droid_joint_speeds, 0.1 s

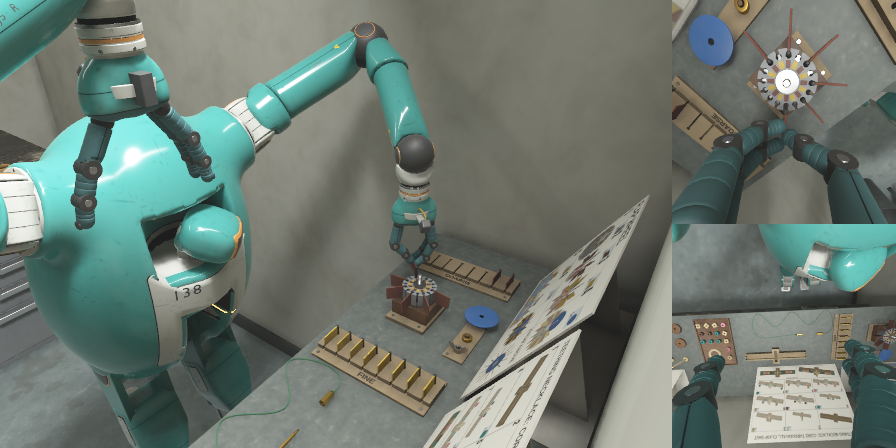R joints 119 63 -45 114 135 -115 5, 270 -140 436, 0 1 -100, 0 100 1, 126, tips 0 -75 146, 12 74 147, -12 74 147. L joints -41 126 35 121 -79 57 -93, 344 371 102, 3 4 -100, -72 -69 -5, 0, tips 0 6 144, 12 -6 146, -12 -7 145. Torso joints 472. Base. Camera 742 -399 660, -54 69 -48, 79 61 -2

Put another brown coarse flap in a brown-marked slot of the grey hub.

[0.00, 0.00, 0.00, 0.00, 0.00, 0.00, 0.00, 0.00, 0.000, 0.000, 0.000, 0.000, 0.000, 0.000, 0.000, 0.000, 0.000, -0.07, 0.06, -0.02, -0.03, -0.02, -0.09, 0.01, 1.00, 0.000, 0.000, 0.000, 0.000, 0.000, 0.000, 0.000, 0.000, 0.000, 0.000, 0.000, 0.000, 0.00]
